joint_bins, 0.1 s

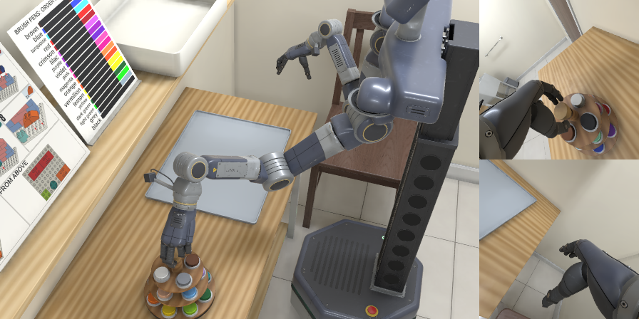R joints 6 12 33 119 16 -100 -33, 402 -341 118, 0 0 -100, 100 0 0, 96, tips 15 -12 123, 21 106 124, 4 106 125, -13 107 122, -28 104 102. L joints 25 58 23 64 -46 -89 37, 484 617 188, 0 -1 -100, 3 -100 1, 43, tips 15 -18 124, 24 -76 126, 6 -75 125, -10 -41 64, -22 -39 59. Torso joints 556. Base. Camera 63 1384 1357, 22 -68 -70, -95 -31 0

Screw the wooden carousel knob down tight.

128 128 128 128 128 128 128 255 128 128 128 128 128 128 128 128 128 128 128 128 128 128 128 129 140 128 104 114 117 167 114 128 128 128 128 128 128 128 128 128 128 128 128 128 128 128 128 128 128 128
